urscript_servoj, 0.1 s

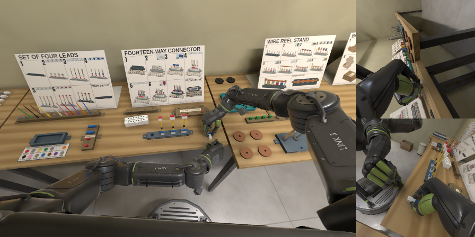R joints 79 21 -123 49 -27 71 91, 468 -133 815, -34 -4 -94, -18 98 3, 1, tips 16 35 124, 16 58 125, 6 45 63, -10 43 56, -22 42 51. L joints 33 10 -88 99 -26 -57 3, 402 -130 825, 84 8 -53, -10 99 -1, 0, tips 14 -38 124, 18 -49 125, 6 -44 69, -10 -41 61, -21 -40 55. Torso joints 460. Base. Head 3 53. Camera 98 3 1421, 60 3 -80, 5 -100 0
servoj([1.3836, 0.3611, -2.1465, 0.8570, -0.4671, 1.2351, 1.5816]) # right
rq_move(252) # right
set_thumb([0.016, 0.035, 0.124]) # right
set_index([0.016, 0.058, 0.125]) # right
set_middle([0.006, 0.045, 0.063]) # right
set_ring([-0.010, 0.043, 0.056]) # right
set_little([-0.022, 0.042, 0.051]) # right
servoj([0.5806, 0.1662, -1.5418, 1.7346, -0.4569, -0.9945, 0.0448]) # left
rq_move(255) # left
set_thumb([0.014, -0.038, 0.124]) # left
set_index([0.018, -0.049, 0.125]) # left
set_middle([0.006, -0.044, 0.069]) # left
set_ring([-0.010, -0.041, 0.061]) # left
set_little([-0.021, -0.040, 0.055]) # left
set_torso([0.460])
set_base([0.000, 0.000, 0.0000])
set_head([0.0515, 0.9189])

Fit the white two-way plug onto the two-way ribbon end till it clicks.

servoj([1.3790, 0.3543, -2.1438, 0.8394, -0.4649, 1.2424, 1.5799]) # right
rq_move(255) # right
set_thumb([0.016, 0.046, 0.121]) # right
set_index([0.017, 0.047, 0.122]) # right
set_ring([-0.010, 0.043, 0.055]) # right
set_little([-0.021, 0.041, 0.051]) # right
rq_move(254) # left
set_thumb([0.014, -0.042, 0.122]) # left
set_index([0.018, -0.051, 0.125]) # left
set_middle([0.007, -0.044, 0.069]) # left
set_ring([-0.010, -0.041, 0.060]) # left
set_base([0.000, 0.000, -0.0002])
